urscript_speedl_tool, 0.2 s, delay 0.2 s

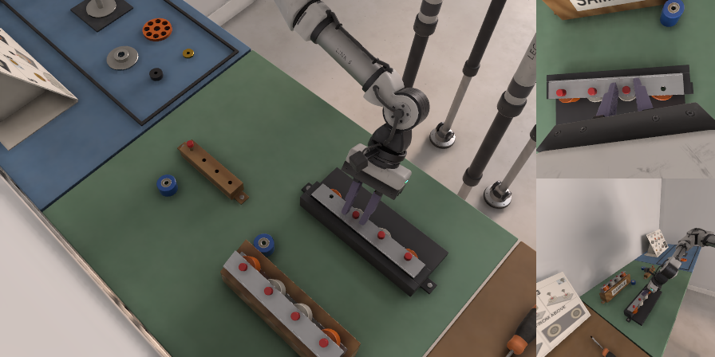R 130 925 465, -34 82 -46, -81 0 59, 28. Base. Camera 986, -4 86 51, 100 4 0

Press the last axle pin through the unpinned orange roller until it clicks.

speedl(in_tool([0.031, 0.193, -0.022, -0.13, 0.00, 0.19]), a=5)
rq_move(190)
set_base([0.000, 0.000, 0.00])
